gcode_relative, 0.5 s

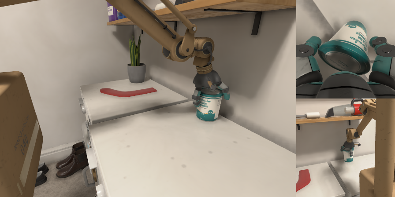R 833 -36 958, 34 0 -94, -47 86 -17, 117, tips 0 -70 120, 59 34 119, -59 34 119. Camera 310 -513 1218, 40 83 -38, 90 -44 -2

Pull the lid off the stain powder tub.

G91 G1 X0.0 Y0.1 Z0.0 A0.0 B0.0 C0.0 S104.8
M100 (thumb) 0.0 0.9 0.9
M100 (index) -10.4 -5.7 0.4
M100 (middle) 7.8 -4.4 0.3
